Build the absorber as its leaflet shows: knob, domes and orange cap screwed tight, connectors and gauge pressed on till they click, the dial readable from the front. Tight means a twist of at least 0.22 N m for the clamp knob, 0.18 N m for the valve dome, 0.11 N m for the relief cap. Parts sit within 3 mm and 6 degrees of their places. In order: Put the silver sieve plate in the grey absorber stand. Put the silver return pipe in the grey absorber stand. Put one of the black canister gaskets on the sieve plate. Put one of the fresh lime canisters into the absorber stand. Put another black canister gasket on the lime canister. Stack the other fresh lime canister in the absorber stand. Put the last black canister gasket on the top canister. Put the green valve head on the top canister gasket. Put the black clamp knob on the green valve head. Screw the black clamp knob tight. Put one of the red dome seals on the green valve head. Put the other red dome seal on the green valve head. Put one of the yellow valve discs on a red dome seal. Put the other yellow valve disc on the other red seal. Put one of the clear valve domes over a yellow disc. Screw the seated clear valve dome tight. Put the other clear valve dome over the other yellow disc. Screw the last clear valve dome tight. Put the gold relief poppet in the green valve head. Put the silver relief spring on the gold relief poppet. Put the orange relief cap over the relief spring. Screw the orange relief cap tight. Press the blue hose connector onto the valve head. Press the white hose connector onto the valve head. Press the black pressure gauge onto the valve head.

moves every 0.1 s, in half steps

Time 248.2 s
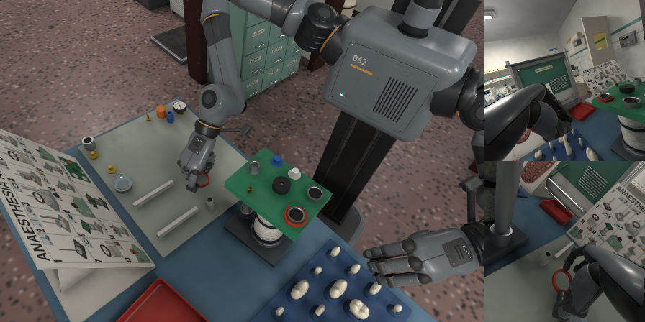C552 R485672374500600500445500417023t517519608i526573609m506545563r487542557e493587477 L566626303445582516578544546000t516462623i524451624m506450624r487449621e672656338

R502448499 Li500498500
R505428496500498500500 Li500498500
R514414491500494500500 Li500498500
R521406488500492500500 Li500498500
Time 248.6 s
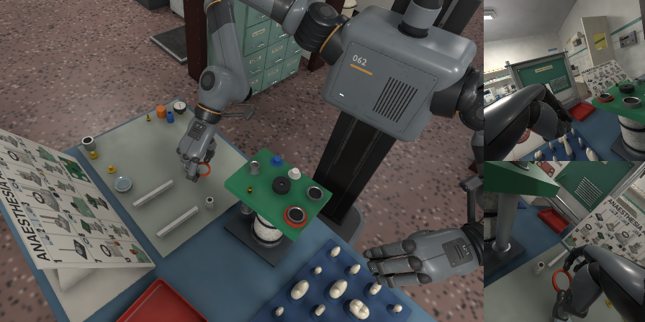C552 R486657373500600500447500415024t517519608i526573609m506545563r486543557e496583481 L566626303445582516578544546000t516462623i524451624m506450624r487449621e672656338

R527406483500488500500 Li500498500
R534408478502484499500 Li500498500
R539412475502482499500e503474488 Li500498500
R546420472500480500500e501474484 Li500498500
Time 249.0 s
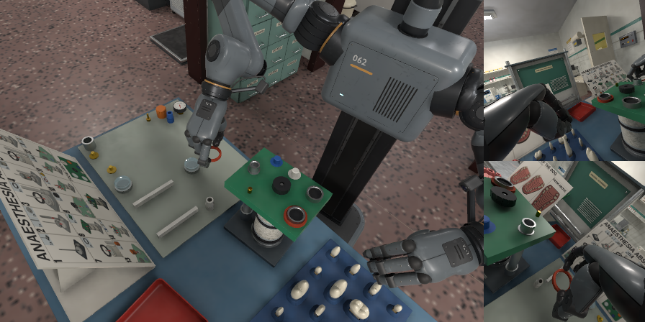C552 R494637368500600500457500410024t517519608i526573609m506545563r486543557e498578481 L566626303445582516578544546000t516462623i524451624m506450624r487449621e672656338

R556426465500478500500e497474470 Li500498500
R564436461502478499500 Li500498500
R572448455500478500500 Li500498500
R577464453499478498500 Li500498500
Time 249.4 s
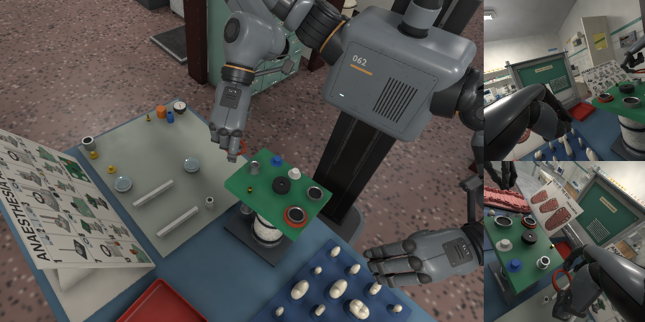C552 R505624361500600500471500404024t517519608i526573609m506545563r486543557e496573473 L566626303445582516578544546000t516462623i524451624m506450624r487449621e672656338

R583478450499478498500 Li500498500
R584488449499478498500 Li500498500
R585496446500480500500e494480427 Li500498500
R585500446500480500500e501480422 Li500498500
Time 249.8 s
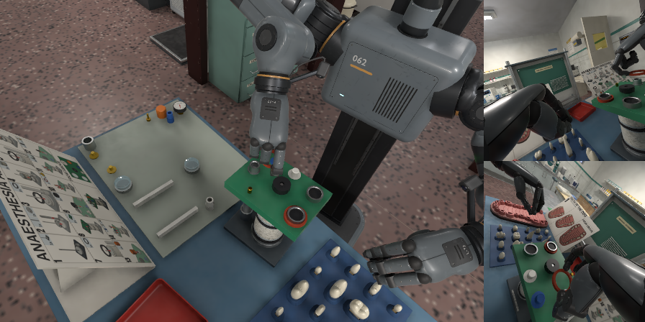C552 R523620350501600500487500401024t517519608i526573609m506545563r486543557e495568458 L566626303445582516578544546000t516462623i524451624m506450624r487449621e672656338

R586500448499480498500e505484422 Li500498500
R582502453499480498500e507488426 Li500498500
R564514463499484498500 Li500498500
R544524472499490498500 Li500498500
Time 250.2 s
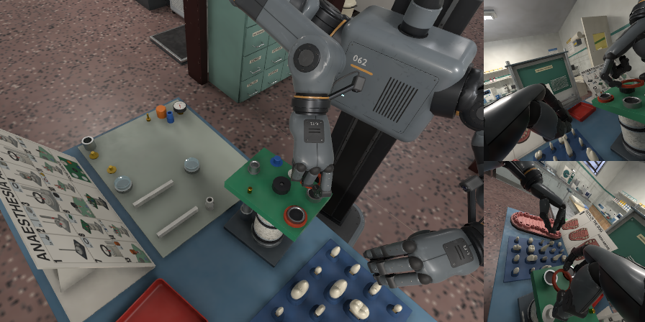C552 R543621338501600501503501400024t517519608i526573609m506545563r486543557e496566441 L566625303445582516577544546000t516462623i524451624m506450624r487449621e672656338

R523528487 Li500498500
R505524497497498499500 Li500498500
R499514503 Li500498500
Li500498500
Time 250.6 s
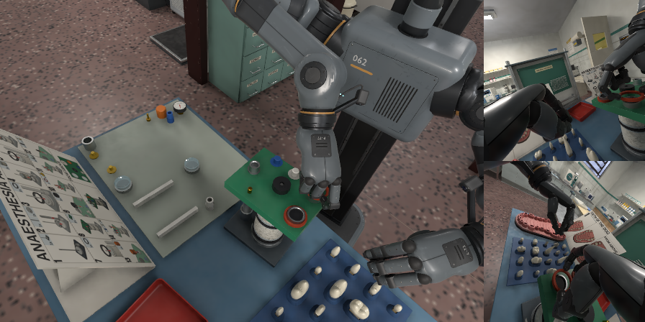C552 R546626336501600500505500400024t517519608i526573609m506545563r486543557e496568438 L566626303445582516578544546000t516462623i524451624m506450624r487449621e672656338

R500500500 Li500498500
Li500498500
Li500498500
Li500498500
Li500498500
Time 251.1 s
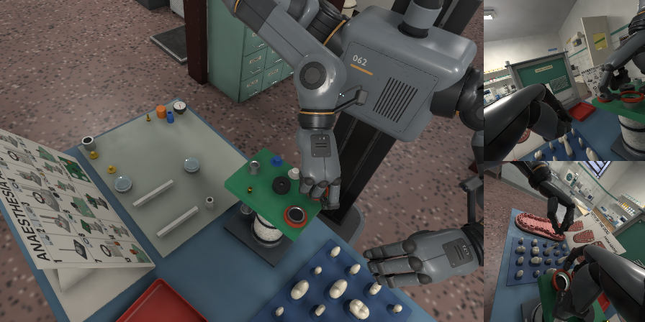C552 R546626336501600500505500400024t517519608i526573609m506545563r486543557e496568438 L566626303445582516578544546000t516462623i524451624m506450624r487449621e672656338

Li500498500
R500502500 Li500498500
R498508501 Li500498500
R498512501503500501500 Li500498500
R498516501 Li500498500
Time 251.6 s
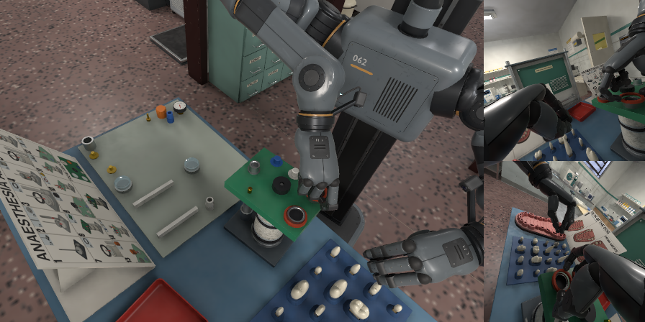C552 R545627337501600500505500400024t517519608i526573609m506545563r486543557e495568438 L566626303445582516578544546000t516462623i524451624m506450624r487449621e672656338

R500518500 Li500498500
R500516500 Li500498500
R500512500 Li500498500
R501508502 Li500498500
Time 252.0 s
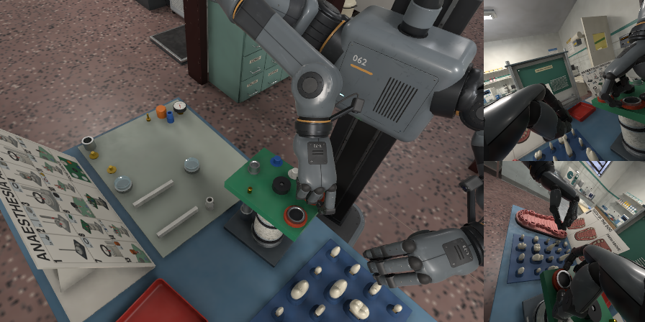C552 R545631336501600501505501400024t517519608i526573609m506545563r486543557e495570437 L566626303445582516578544546000t516462623i524451624m506450624r487449621e672656338

Rt500506498 Li500498500
Li500498500
Li500498500
Li500498500
Li500498500
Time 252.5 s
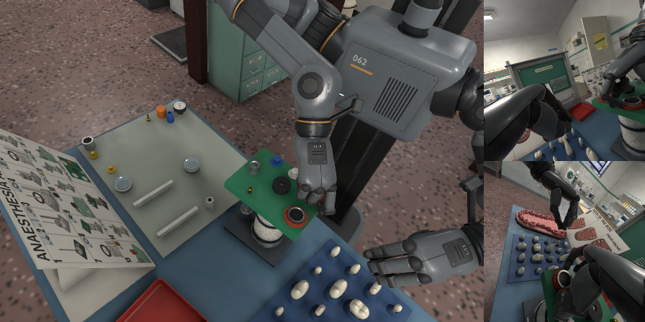C552 R545631337501600501505501400025t517518608i526574609m506545563r486543557e495570437 L566626303445582516578544546000t516462623i524451624m506450624r487449621e672656338

Rt501505499i500495499 Li500498500
Rt500501500i500499500 Li500498500
Rt500499500i500501500 Li500498500
Rt500498500i500501500 Li500498500
Rt500497500i500502500 Li500498500
Rt500497500i500503500 Li500498500
Rt500495502i500506502m500499502r500499502 Li500498500
Rt500497502i500506503m500499506r500499505 Li500498500
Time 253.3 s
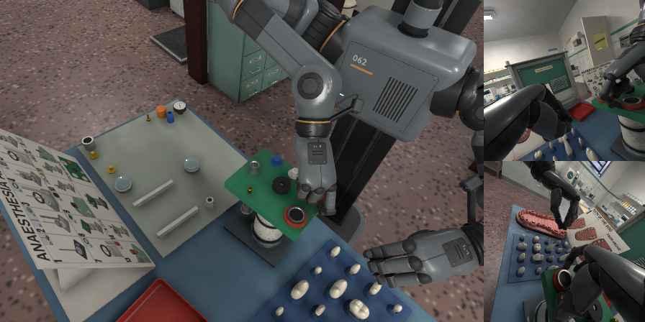C552 R545631337501600501505501400030t517514608i527577609m506545564r487542557e495570437 L566625303445582516578544546000t516462623i524451624m506450624r487449621e672656338

Ri500506503m500498507r500497506 Li500498500
Rt501499501i501505502m500499507r500498506 Li500498500
R499502498m500500506r500499505 Li500498500
R499494498i501505502r500500504 Li500498500
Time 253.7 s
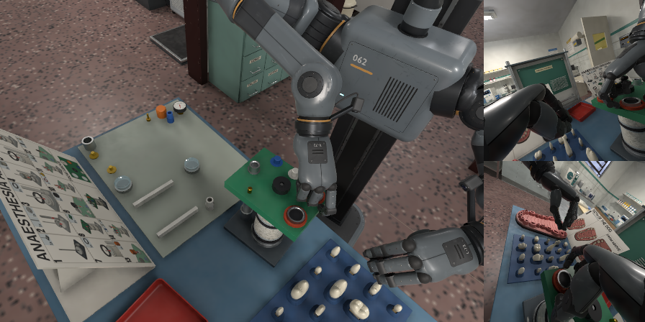C552 R545630337501600501505501400032t517513610i527579611m506543572r487540564e495570437 L566625303445582516578544546000t516462623i524451624m506450624r487449621e672656338

R499484498 Li500498500
R499466498i500501501e508482507 Li500498500
R500456500i500497499m500500501e509478509 Li500498500
R501462502e507484506 Li500498500
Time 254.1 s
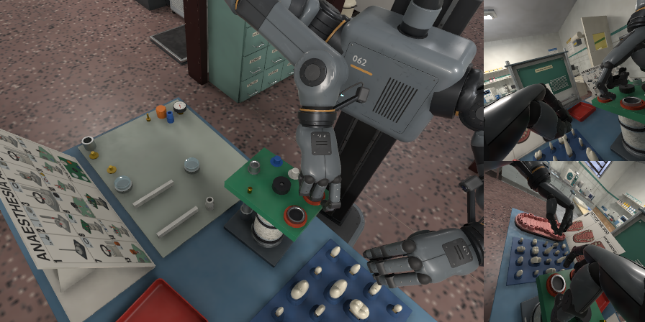C552 R545624336501600501505501400034t518513610i527582612m506544574r487540566e496567438 L566626303445582516578544546000t516462623i524451624m506450624r487449621e672656338

R500476500i500497499 Li500498500
R499488498 Li500498500
Li500498500
Li500498500
R501500502 Li500498500
